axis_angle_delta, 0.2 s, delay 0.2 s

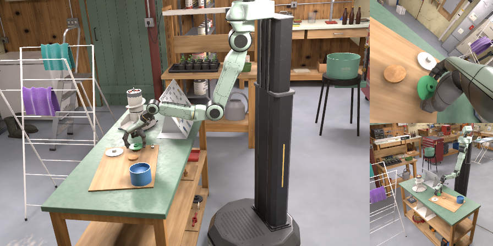R 650 -211 41, 0 0 -100, 90 -44 0, 75, tips 20 10 149, 31 103 150, 8 104 149, -13 49 71. Base. Camera 888 1737 982, -25 -89 -39, -95 30 -7

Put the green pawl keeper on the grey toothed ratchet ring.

position: 0.6 -2.5 7.5; rotation: 0.10 0.09 -0.99 1.9; gripper: 6.0; thumb: 0.1 1.6 0.0; index: -0.1 -0.9 0.0; middle: 0.0 -0.9 -0.1; ring: 0.0 0.1 -0.3
base: 0.0 0.0 0.0
